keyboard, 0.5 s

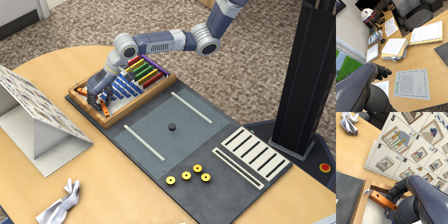R -272 1140 1023, -1 100 -3, -91 -2 -42, 13, tips 14 32 124, 23 60 125, 6 60 125, -10 43 56, -22 42 51. L 496 776 639, 0 100 0, 58 0 82, 96, tips 15 12 123, 21 -106 124, 4 -106 125, -13 -107 122, -28 -104 102. Base. Camera 1189, -3 76 65, 100 4 0

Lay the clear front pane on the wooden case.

R> d2 r24 s1 q1 z19 thumb 1 -10 0 index 0 11 0 middle 0 11 0 ring 0 -1 3 little 0 -2 4
